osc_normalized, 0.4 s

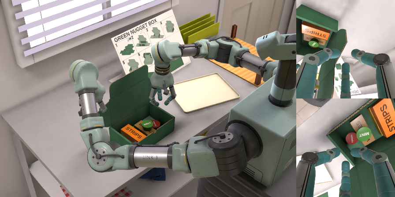R 514 -17 156, 1 0 -100, 91 41 1, 25, tips 0 -21 146, 18 10 146, -17 10 146. L 609 235 227, 24 -34 -91, 56 81 -16, 27, tips 0 22 147, 19 -11 147, -18 -11 146. Base. Camera -323 890 1164, 55 -55 -63, -70 -71 0

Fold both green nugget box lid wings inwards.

[-0.020, -0.108, 0.078, 0.002, -0.010, 0.435, 0.61, 0.000, 0.000, 0.000, 0.000, 0.000, 0.000, 0.000, 0.000, 0.000, 0.000, 0.000, 0.000, 0.000, 0.000, 0.000, 0.61, 0.000, 0.000, 0.000, 0.000, 0.000, 0.000, 0.000, 0.000, 0.000, 0.000, 0.000, 0.000]
